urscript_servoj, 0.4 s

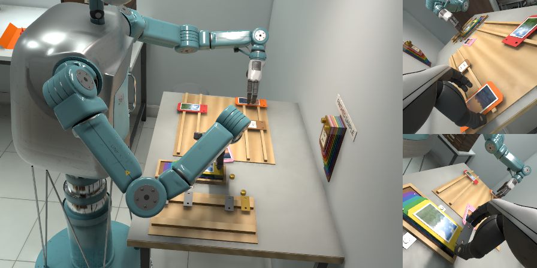R joints 50 28 -35 106 76 -92 -38, 447 -101 65, 0 1 -100, -2 100 1, 55, tips 15 12 125, 21 82 126, 4 82 126. L joints 67 39 -35 50 87 -98 -87, 560 348 40, 0 0 -100, -1 100 0, 65, tips 15 -6 124, 21 -87 126, 4 -87 125. Torso joints 272. Base. Camera 390 -1080 808, 0 83 -56, 100 5 7
servoj([0.8648, 0.4907, -0.6042, 1.8509, 1.3282, -1.6035, -0.6686]) # right
rq_move(109) # right
set_thumb([0.015, 0.012, 0.125]) # right
set_index([0.021, 0.082, 0.126]) # right
set_middle([0.004, 0.082, 0.126]) # right
servoj([1.1726, 0.6721, -0.6054, 0.8746, 1.5177, -1.7025, -1.5246]) # left
rq_move(81) # left
set_thumb([0.015, -0.006, 0.124]) # left
set_index([0.021, -0.087, 0.126]) # left
set_middle([0.004, -0.087, 0.125]) # left
set_torso([0.272])
set_base([0.000, 0.000, 0.0000])

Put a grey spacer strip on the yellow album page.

servoj([0.8588, 0.4926, -0.6054, 1.8458, 1.3255, -1.5972, -0.6779]) # right
rq_move(149) # right
set_thumb([0.015, 0.015, 0.124]) # right
set_index([0.021, 0.080, 0.126]) # right
set_middle([0.004, 0.080, 0.125]) # right
rq_move(80) # left
set_middle([0.004, -0.086, 0.125]) # left
